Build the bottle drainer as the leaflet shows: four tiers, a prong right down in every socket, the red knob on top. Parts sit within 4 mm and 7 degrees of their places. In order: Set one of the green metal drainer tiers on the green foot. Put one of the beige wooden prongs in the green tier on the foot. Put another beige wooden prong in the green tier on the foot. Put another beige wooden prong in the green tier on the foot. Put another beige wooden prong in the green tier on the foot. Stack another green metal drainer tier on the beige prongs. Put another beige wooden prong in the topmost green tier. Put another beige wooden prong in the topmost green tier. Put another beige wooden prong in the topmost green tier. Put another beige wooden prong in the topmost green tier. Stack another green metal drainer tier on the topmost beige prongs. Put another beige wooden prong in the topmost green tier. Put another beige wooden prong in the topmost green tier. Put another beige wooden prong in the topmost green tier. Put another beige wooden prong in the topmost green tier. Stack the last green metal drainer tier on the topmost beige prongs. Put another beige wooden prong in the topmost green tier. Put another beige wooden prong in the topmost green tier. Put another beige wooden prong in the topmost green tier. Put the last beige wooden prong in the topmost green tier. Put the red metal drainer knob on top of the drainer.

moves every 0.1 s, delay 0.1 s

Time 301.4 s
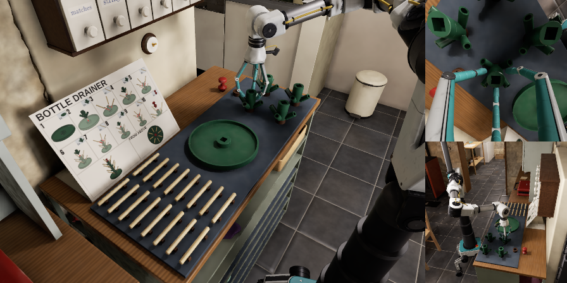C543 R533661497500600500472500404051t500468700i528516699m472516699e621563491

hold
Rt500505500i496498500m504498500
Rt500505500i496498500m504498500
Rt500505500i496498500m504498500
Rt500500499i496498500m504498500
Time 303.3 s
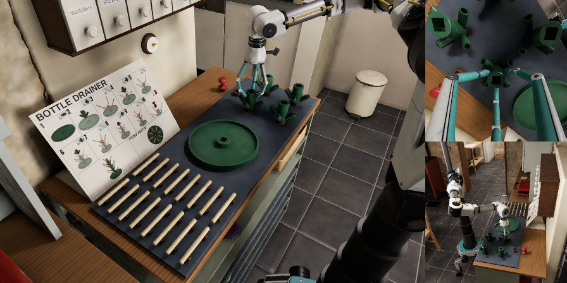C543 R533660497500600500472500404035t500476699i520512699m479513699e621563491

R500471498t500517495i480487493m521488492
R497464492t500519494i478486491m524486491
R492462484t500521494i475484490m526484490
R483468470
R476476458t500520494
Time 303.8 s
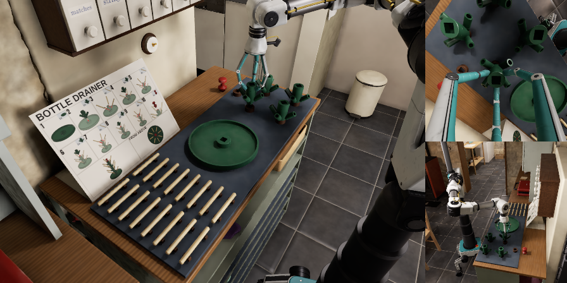C543 R532650496500600500472500404035t500477699i520512699m479513699e623560491

R468484445499499500500
R464489438e460527500
R461492432e452529498
R459494430e447531495
R459495428500499500500e442532491
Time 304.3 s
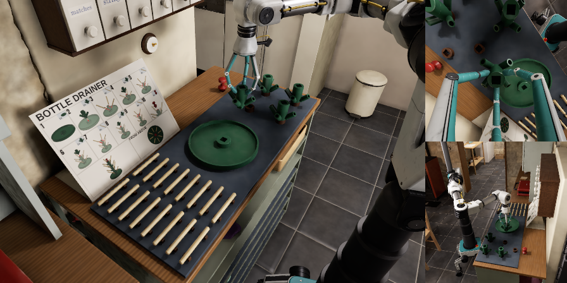C543 R519643475500600500473500404034t500477699i521512699m480513699e610569492

R459496429e440531487
R463500434e444526485
R468504443
R477509457
R485513471
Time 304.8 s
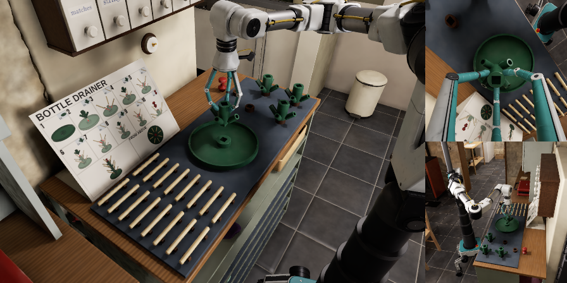C543 R503644447500600500474500404034t500477699i521512699m480513699e585582486

R492513484500499501500
R497511493
R499505497
Ri474485490
R501499498
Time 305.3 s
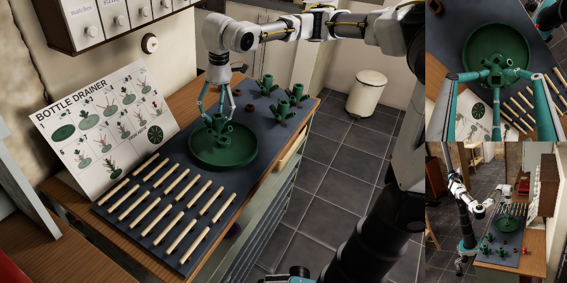C543 R499649440500600500474500403034t500477699i521512699m480513699e579586483

hold
hold
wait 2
R502498499500501500500
R505498500
R507499500
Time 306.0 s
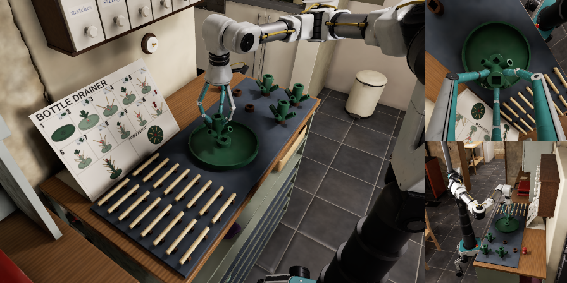C543 R499649440500600500474500403034t500477699i520512699m479513699e580586483

R508499500500501499500
R508499500500502499500
R508499500
R508499500500502500500
R508499500
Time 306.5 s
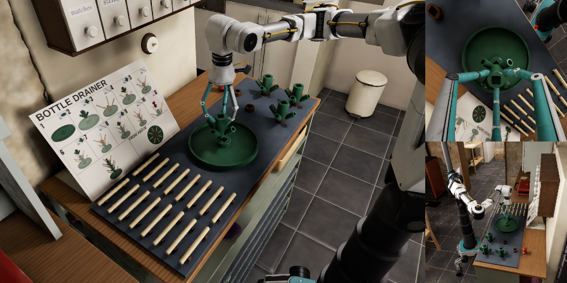C543 R502650441500600500472500404034t500477699i520512699m479513699e582586484

R508499500500502500500
R507499500
R506501499
R504503499
R502505499i474485490m525483489
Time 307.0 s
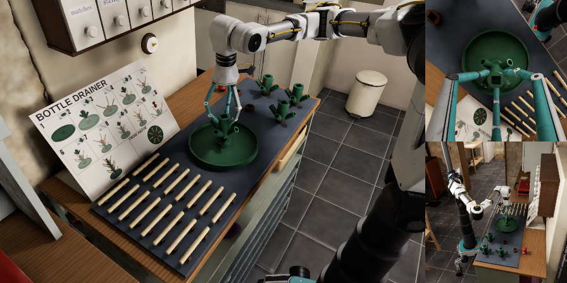C543 R504650441500600500470500405034t500477699i520512699m479513699e584585485

R501506499
R501506499
R501506498
R501505498
R500505498
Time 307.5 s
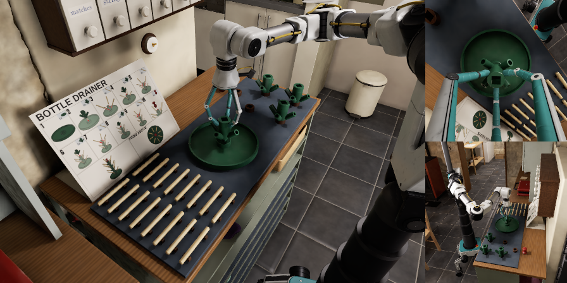C543 R505654441501600500470500405034t500477699i520512699m479512699e585586485

R501505499
R501506499
R501505499
R501505499
R501504498
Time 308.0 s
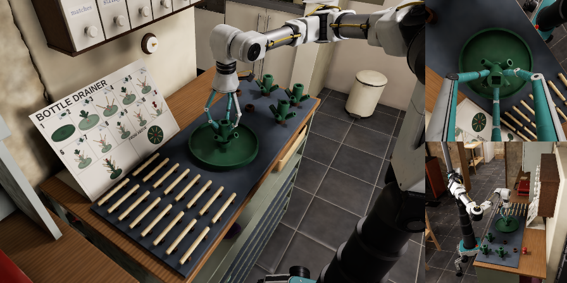C543 R504657441501600500470500405034t500477699i520512699m479512699e585587484

R501503498
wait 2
R501500499t500516496i478487492m523486491
Rt500507498i491494497m510494497
Rt500499500i501500500m499500500
Rt500499500i501501500m499500500
Rt500499500i501501500m499501500
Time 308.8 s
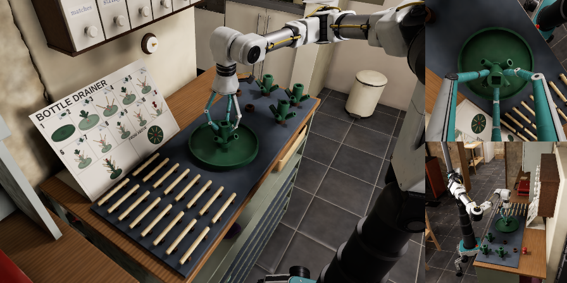C543 R505658441500600500470500405038t500475699i522513699m478513699e585588484

Rt500498500i501501500m499501500
Rt500496500i504502500m497502500
Rt500494500i505502500m495502500
hold
hold
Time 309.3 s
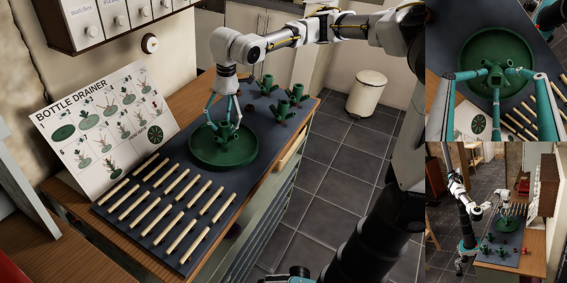C543 R505658441501600500470500405049t500469699i526515699m473516699e585588484

R501498498
R500493498
R499486497501499500500
R490479491501495500500i501500500
R480476483502489500500
R464479473503482499500
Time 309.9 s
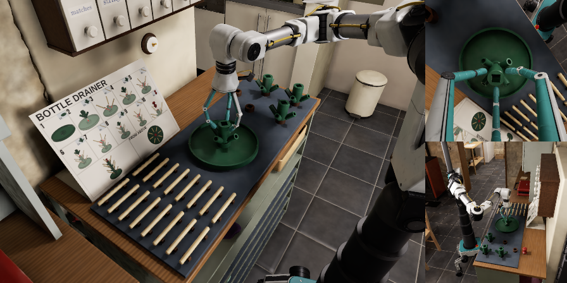C543 R504655441500600500471500404051t500468699i527516699m472516699e584588484

R452484464504476499500
R442492457504473499500
R437497453504471500500
R435503452504472501500
R434507451504473502500
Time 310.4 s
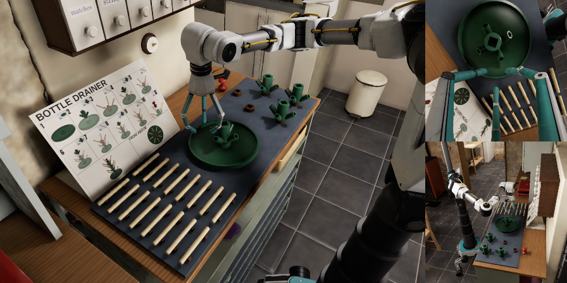C543 R485650427501600504503504400051t500468699i528516699m472516699e560591472

R434510451504474502500e444497449
R434512451504475502500
R435514452504474503500
R435515452503474503500
R436516453503473504500
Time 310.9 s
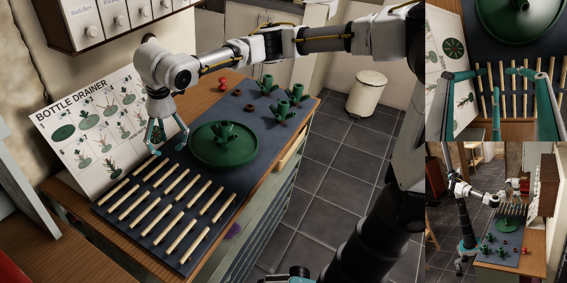C543 R457654408498600509540509409051t500468699i528516699m472516699e536590449

R437516454503472504500
R441517458503471504500
R447518462503471505500
R458519470502476504500
R471520478502481504500
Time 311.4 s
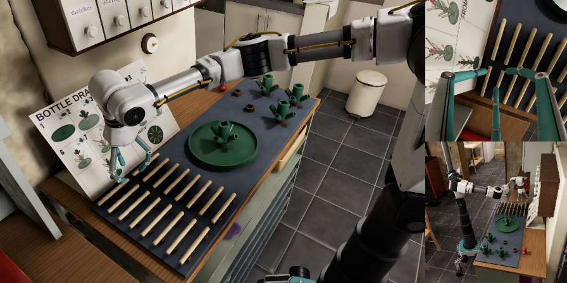C543 R431661389491599511572514432051t500468699i528516699m472516699e521586421

R482518487501489503500
R492515494500494503500
R497509498500498502500
R500504499500499501500
hold
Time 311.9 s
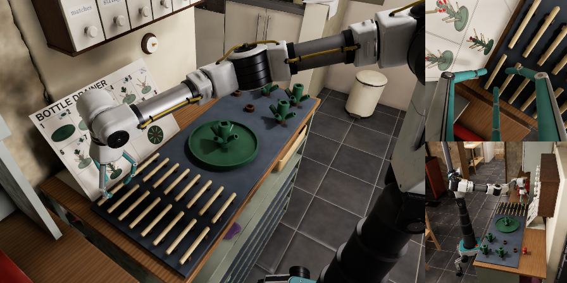C543 R423668384486599510582517445051t500468699i528516699m472516699e519587410

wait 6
R502499499
hold
hold
hold
R501504500t500503500i497499500m504498500
R500510500t500504500i496498500
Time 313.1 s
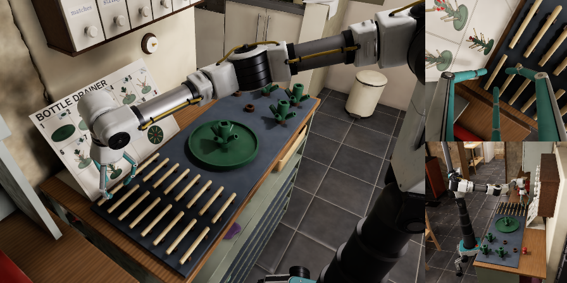C543 R422669384486598510582517446051t500468699i528516699m472516699e519587409

R499516501m504498500
R499518500t500504500i496498500m503498500
R499514500i496498499m504498499
R500509499t500509498i488493497m512493497
Rt500500501i499500500m501499500
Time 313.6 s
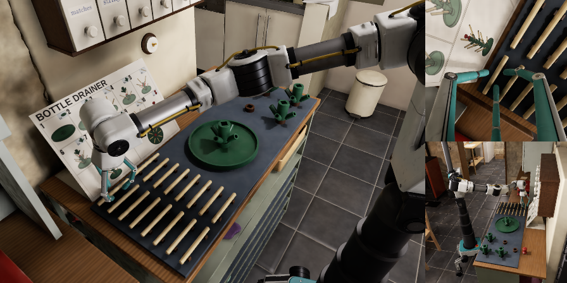C543 R422675384486599510582517446038t500474699i522513699m478513699e519589405

Rt500507499i492496499m508495499
R502499499t500496501i506503502m494503502
hold
Rt500495501
hold
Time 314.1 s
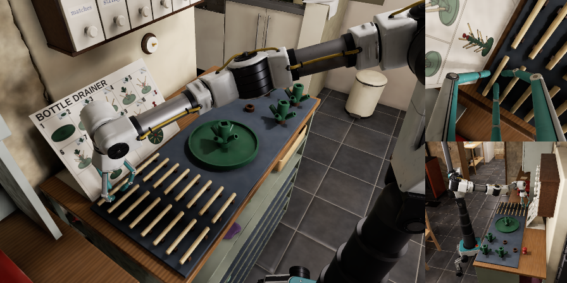C543 R421676384486598510582517446034t500476699i520511699m480511699e519590405

Rm499501500
hold
Rt500505501i494497500m506497500
Rm507496500
Rt500506501
Rt500508500i498499500
Rt500509499
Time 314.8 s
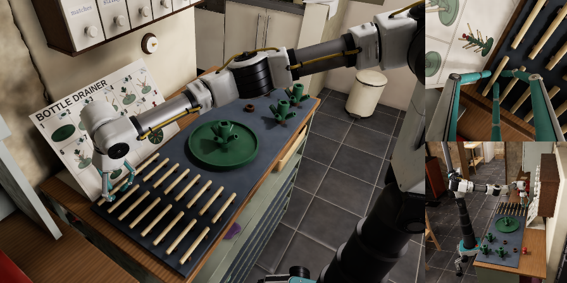C543 R422676384486598510582517446025t500480700i516509699m484509699e519590405

hold
Rt500505499
Rt500506499
Rt500507498i499498500m500498500
Rt500508498i499496501m500497500
